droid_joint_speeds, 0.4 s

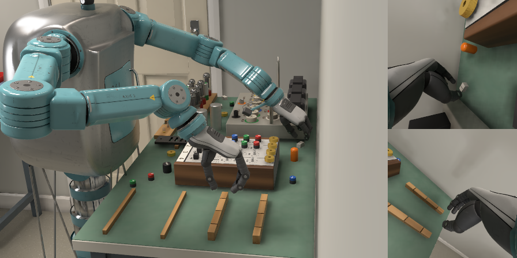R joints 87 75 -90 120 53 -59 56, 486 -331 133, -1 0 -100, 100 0 -1, 30, tips 15 24 124, 24 69 126, 6 69 125. L joints 70 34 -81 85 26 -58 26, 626 201 38, 24 40 -88, -86 51 0, 13, tips 15 -27 124, 15 -66 125, 7 -44 74. Torso joints 307. Base. Camera 675 -1302 643, -23 90 -36, 97 23 -6

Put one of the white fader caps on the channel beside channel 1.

[0.00, 0.00, 0.00, 0.00, 0.00, 0.00, 0.00, 0.69, 0.000, 0.000, 0.000, 0.000, 0.000, 0.000, 0.000, 0.000, 0.000, -0.08, -0.04, -0.01, -0.10, -0.08, 0.10, 0.02, 0.86, 0.000, 0.000, 0.000, 0.000, 0.000, 0.000, 0.000, 0.000, 0.000, 0.000, 0.000, 0.000, 0.000]
